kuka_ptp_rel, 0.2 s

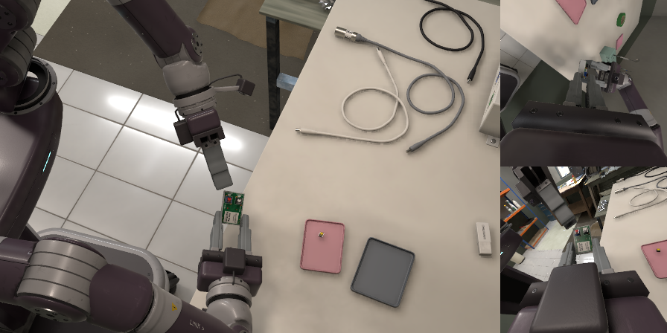R joints -3 66 5 73 -108 -88 51, 498 44 141, -27 94 -21, 94 21 -26, 34. L joints 8 27 0 131 96 41 119, 468 101 178, 44 -60 -67, 37 -56 74, 13. Torso joints 714. Camera 686 -344 1123, -17 45 -88, 96 27 -5

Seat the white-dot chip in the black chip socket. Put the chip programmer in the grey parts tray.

R: PTP_REL {A1 -0.11, A2 3.36, A3 -0.67, A4 -3.21, A5 2.13, A6 -4.36, A7 2.11}
R: GRIP(24.2)
L: PTP_REL {A1 0.48, A2 -1.38, A3 1.17, A4 1.77, A5 6.13, A6 1.47, A7 -3.55}
